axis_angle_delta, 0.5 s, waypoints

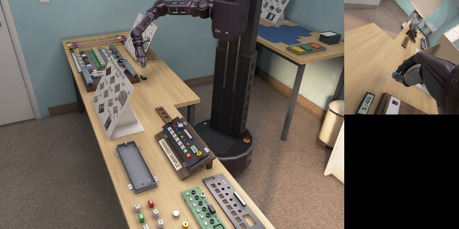R 406 -394 893, 2 3 -100, 57 82 4, 3, tips 12 32 104, 20 47 105, 5 48 105, -9 34 49, -17 32 45. Base. Camera 1734 843 1707, -66 -50 -55, -60 80 0

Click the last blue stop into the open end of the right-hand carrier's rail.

position: 1.7 -5.1 -1.2; rotation: 0.22 0.03 0.98 0.9; gripper: 0.0; thumb: 0.3 2.0 -0.9; index: -0.3 -1.1 -0.5; middle: -0.1 -1.0 -0.5; ring: 0.0 0.0 0.0; little: 0.1 0.0 0.0
